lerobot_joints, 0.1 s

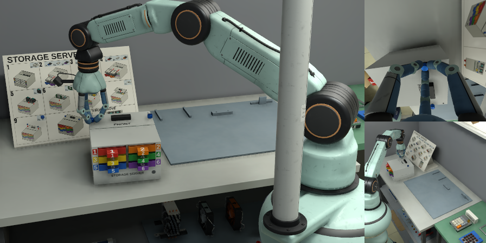R joints -21 55 51 -1 70 89, 625 237 142, -1 1 -100, 37 -93 -1, 9, tips 0 -13 146, 10 6 146, -11 7 146. Torso joints 317. Base. Camera -541 931 763, 67 -61 -43, -67 -75 2
{"j1.pos": -20.6, "j2.pos": 54.6, "j3.pos": 51.4, "j4.pos": -1.1, "j5.pos": 70.1, "j6.pos": 89.4, "grip.pos": 6, "thumb_x.pos": 0.0, "thumb_y.pos": -12.6, "thumb_z.pos": 146.4, "index_x.pos": 10.2, "index_y.pos": 5.6, "index_z.pos": 145.8, "middle_x.pos": -11.4, "middle_y.pos": 6.9, "middle_z.pos": 146.4, "t1.pos": 317.3, "forward.pos": 0.0, "left.pos": 0.0, "turn_left.pos": 0.0}

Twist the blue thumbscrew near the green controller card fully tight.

{"j1.pos": -20.5, "j2.pos": 54.6, "j3.pos": 51.5, "j4.pos": -1.1, "j5.pos": 70.1, "j6.pos": 91.1, "grip.pos": 10, "thumb_x.pos": 0.0, "thumb_y.pos": 9.6, "thumb_z.pos": 132.7, "index_x.pos": -14.8, "index_y.pos": -8.4, "index_z.pos": 126.8, "middle_x.pos": 15.6, "middle_y.pos": -9.1, "middle_z.pos": 126.1, "t1.pos": 317.4, "forward.pos": 0.0, "left.pos": 0.0, "turn_left.pos": 0.0}
